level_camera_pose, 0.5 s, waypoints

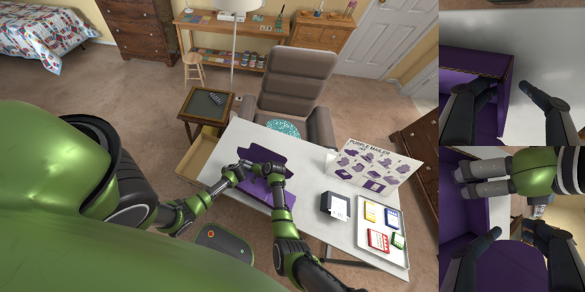R 131 854 410, -73 48 49, -50 -86 10, 33, tips 0 -26 146, 12 24 147, -12 24 147. L 81 953 371, 22 97 11, -85 13 51, 27, tips 0 21 146, 12 -24 146, -12 -22 146. Base. Camera 1713, 0 84 54, 100 0 0
R533713353427548549450414510033t500500500i500500500m500500500 L520738343522597511415513551027t500500500i500500500m500500500 B500500500

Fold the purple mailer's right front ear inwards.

R564713337436553556447417518060t500487500i500514500m500514500 L525719343522597512415513551022t500496499i500503500m500504500
